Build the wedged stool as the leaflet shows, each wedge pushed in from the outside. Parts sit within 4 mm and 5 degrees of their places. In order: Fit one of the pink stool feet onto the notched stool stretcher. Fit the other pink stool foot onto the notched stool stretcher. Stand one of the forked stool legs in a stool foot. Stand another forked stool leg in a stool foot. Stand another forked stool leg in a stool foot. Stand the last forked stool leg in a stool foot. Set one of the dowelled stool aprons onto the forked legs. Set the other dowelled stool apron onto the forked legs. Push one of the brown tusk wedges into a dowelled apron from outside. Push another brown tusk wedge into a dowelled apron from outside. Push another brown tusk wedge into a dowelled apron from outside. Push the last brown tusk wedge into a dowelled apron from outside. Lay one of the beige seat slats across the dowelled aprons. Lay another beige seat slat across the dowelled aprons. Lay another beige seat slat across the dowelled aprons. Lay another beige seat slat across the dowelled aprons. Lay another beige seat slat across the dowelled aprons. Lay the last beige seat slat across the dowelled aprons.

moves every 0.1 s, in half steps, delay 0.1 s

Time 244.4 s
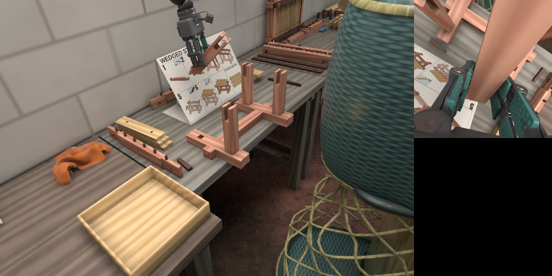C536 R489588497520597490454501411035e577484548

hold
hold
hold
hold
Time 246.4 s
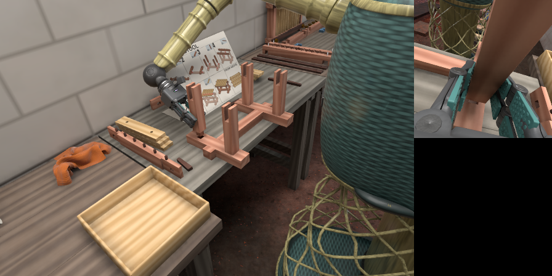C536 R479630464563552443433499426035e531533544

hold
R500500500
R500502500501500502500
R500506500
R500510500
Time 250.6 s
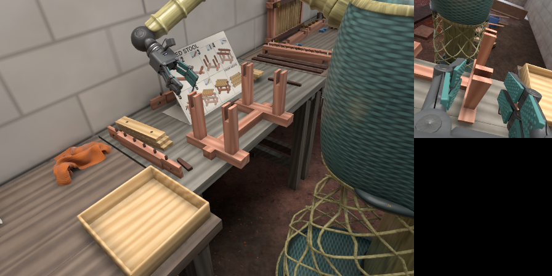C536 R474592473558556441429499430062e542515546

R490442578517534513500
R489450598523544516482
R488458609527550515500
R487460614529552514500
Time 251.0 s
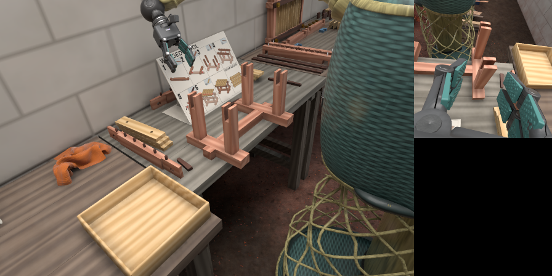C536 R471582491533570437411500454044e562502554

R483462620532554512500e593436508
R484464624535556509500
R486472626536558503500
R485482628537558499500
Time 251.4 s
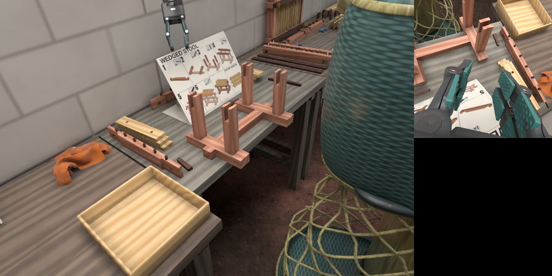C536 R468575518503586448400500495044e580489554

R483496628538556496500
R483508628539558494500
R486516626538558489500
R488524625535556484500
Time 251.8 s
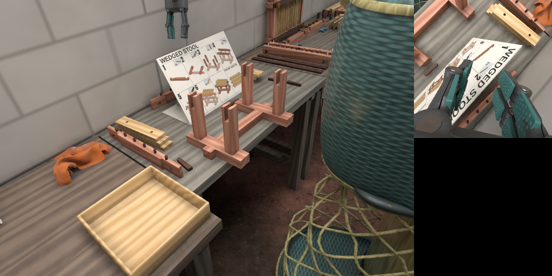C536 R465576547490596475408501538044e581479545

R488540617531552483500
R489558605527546482500
R492580579522536485500
R493598552515526489500
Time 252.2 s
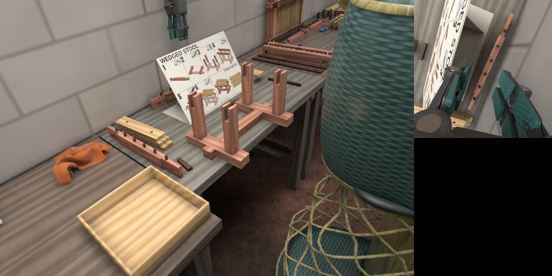C536 R462590571498600497428501569044e567480537

R495610528508514494500
R499616510505504497500
R500618500
R501616496
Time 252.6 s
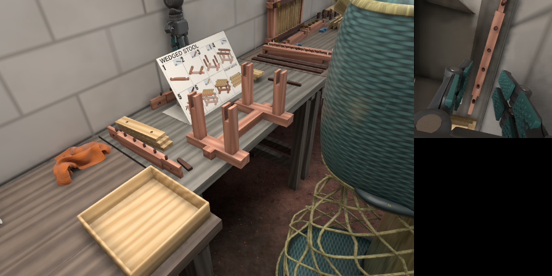C536 R462615573500600499431500572044e556490539

R501606496
R501594498
R501568498
R501542498
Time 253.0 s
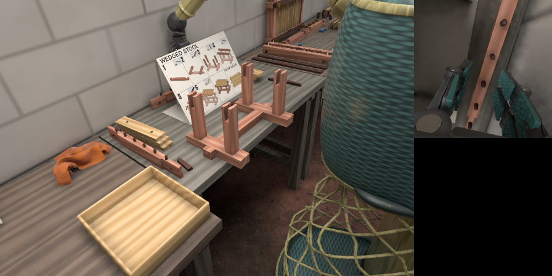C536 R461633573500600500431500572044e549499541

R501516498
hold
hold
hold
hold
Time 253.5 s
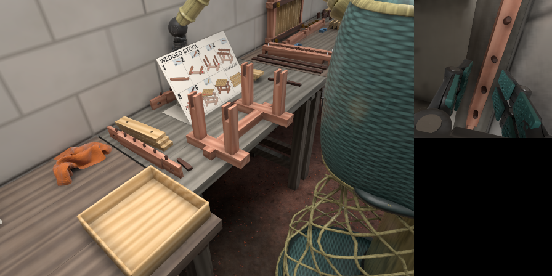C536 R462635573499600500431500572044e548501542

hold
R499498498
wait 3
R498502499500500500496
R496508501
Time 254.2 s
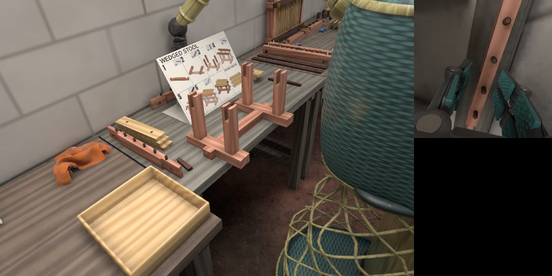C536 R461634573499600500431500572044e548501541

R493518502502500501500
R493528504503498503500
R493538504
R498542501
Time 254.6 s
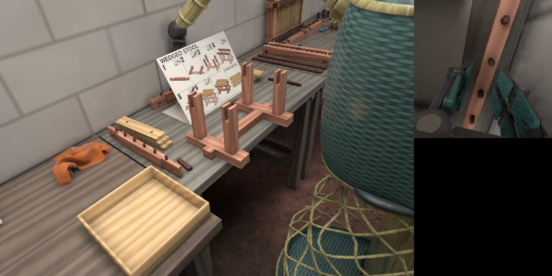C536 R460639574498600501430498571040e545505542

R500540500
R500532500
R500522500
R498510499
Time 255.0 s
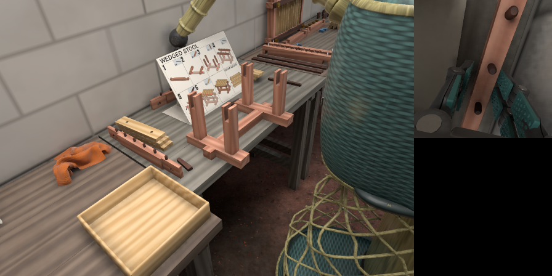C536 R460648574498600501430498571040e543509543

R501504498
hold
hold
R500500500500500500460
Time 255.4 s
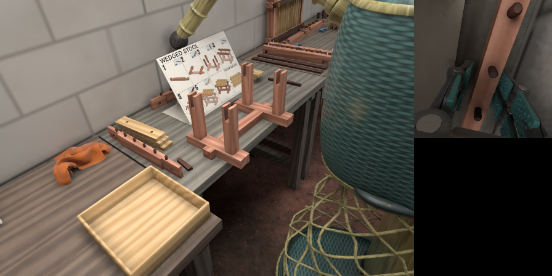C536 R459649574498600501430498571040e543510543

hold
hold
hold
hold
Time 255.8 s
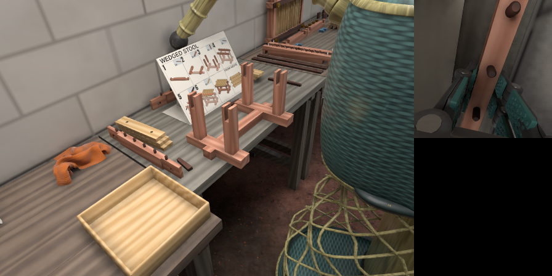C536 R459649574498600501430498571026e543510543

hold
R501490498
R501480498
R500460500
R501440498
R502416494
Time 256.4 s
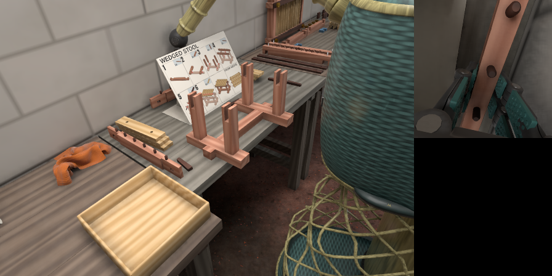C536 R459641574498600501430498571026e545505542

R504400491
R505386487
R506380485
R506374483
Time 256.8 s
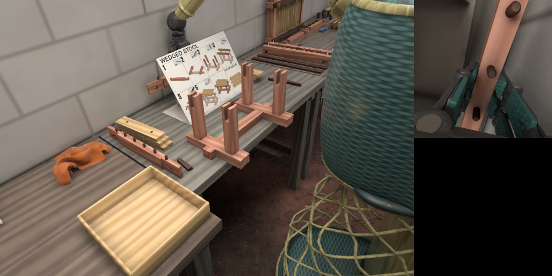C536 R461621573498600501430498571026e554491538

R509370480
R510368478
R513374474
R518382463
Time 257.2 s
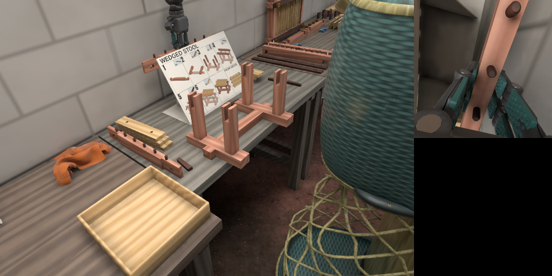C536 R464591568498600501430498571026e565477532

R524392448
R535414430501498498500
R542442416
R550470402499498498500
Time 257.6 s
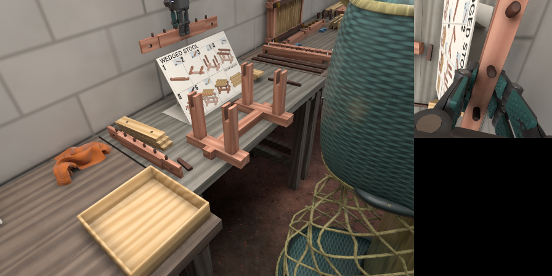C536 R470574556498600502429497571026e576464522

R557490393e550456457
R560506389499498498500
R560516389
R558524389498496499500
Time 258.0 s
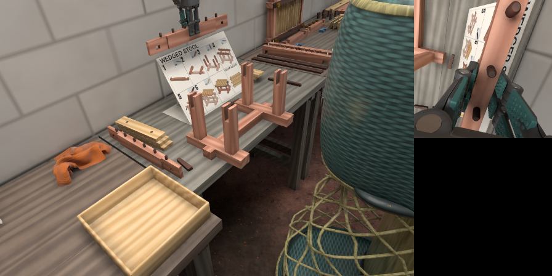C536 R484574531499600501429498570026e586455512

R558530389
R559532393499498498500
R556534395
R553538398
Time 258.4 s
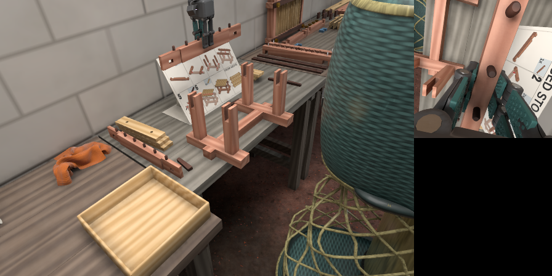C536 R495580511499600501427499569026e591449501

R550542403498498499500
R541542422
R531538444499498498500
R517530467
